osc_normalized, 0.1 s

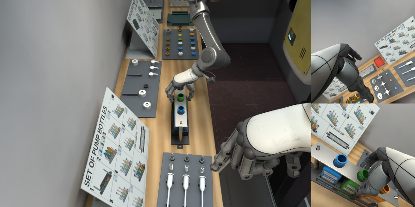R 506 -49 982, 4 1 -100, 100 -1 4, 60, tips 12 13 134, 26 89 135, 7 89 135, -11 44 71. L 414 538 1389, 0 0 -100, -100 0 0, 74, tips 9 10 133, 16 -112 134, 6 -47 80, -11 -44 72. Base. Camera 550 769 1760, 6 -71 -70, -100 -4 -4

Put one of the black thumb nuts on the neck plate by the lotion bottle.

[-0.003, -0.002, 0.008, 0.000, 0.000, 0.000, -0.15, 0.000, 0.000, 0.000, 0.000, 0.000, 0.000, 0.000, 0.000, 0.000, 0.000, 0.000, 0.000, 0.000, 0.000, 0.000, 0.000, 0.000, 0.000, -0.42, 0.000, 0.000, 0.000, 0.000, 0.000, 0.000, 0.000, 0.000, 0.000, 0.000, 0.000, 0.000, 0.000, 0.000, 0.000]
